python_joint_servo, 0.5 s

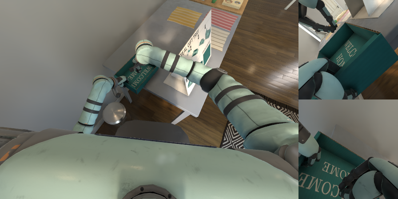R joints 66 10 -61 79 66 -86 64, 474 112 910, -11 -9 -99, 79 60 -14, 0, tips 11 32 103, 18 40 104, 4 40 105. L joints 1 18 -8 115 47 -76 11, 420 201 822, 11 -5 -99, -90 43 -12, 3, tips 11 -32 102, 18 -47 103, 3 -48 103. Torso joints 296. Base. Head 6 63. Camera 91 7 1400, 38 4 -92, 10 -100 -1
right.servo_j([1.158, 0.177, -1.065, 1.376, 1.159, -1.509, 1.109])
right.gripper.move(0.000)
right.move_thumb(0.011, 0.032, 0.103)
right.move_index(0.018, 0.040, 0.104)
right.move_middle(0.004, 0.040, 0.105)
left.servo_j([0.017, 0.320, -0.147, 2.006, 0.819, -1.325, 0.197])
left.gripper.move(0.003)
left.move_thumb(0.011, -0.032, 0.102)
left.move_index(0.018, -0.047, 0.103)
left.move_middle(0.003, -0.048, 0.103)
torso.move(0.296)
base.move(0.000, 0.000, 0.000)
head.move(0.099, 1.100)

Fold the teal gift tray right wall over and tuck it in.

right.servo_j([1.135, 0.203, -1.065, 1.416, 1.130, -1.460, 1.067])
right.move_thumb(0.013, 0.033, 0.103)
right.move_index(0.018, 0.039, 0.105)
left.servo_j([0.073, 0.303, -0.158, 1.951, 0.804, -1.324, 0.204])
left.gripper.move(0.000)
left.move_thumb(0.016, -0.059, 0.088)
left.move_index(0.016, -0.026, 0.092)
left.move_middle(0.004, -0.038, 0.098)
